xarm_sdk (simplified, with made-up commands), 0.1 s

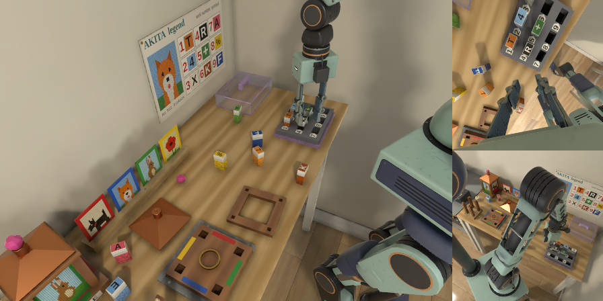R 366 78 124, -4 0 -100, -33 -94 1, 41. Base. Camera -118 617 642, 65 -35 -68, -53 -85 -6
arm.set_servo_cartesian([365.6, 77.9, 124.1, 179.4, 2.4, -19.3])
arm.set_gripper_position(250)
base.move(0.0, 0.0, 0.0)

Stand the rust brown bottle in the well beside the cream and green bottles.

arm.set_servo_cartesian([338.2, 107.1, 124.1, 179.8, 3.9, -4.3])
arm.set_gripper_position(282)
base.move(-0.3, 0.0, 0.0)
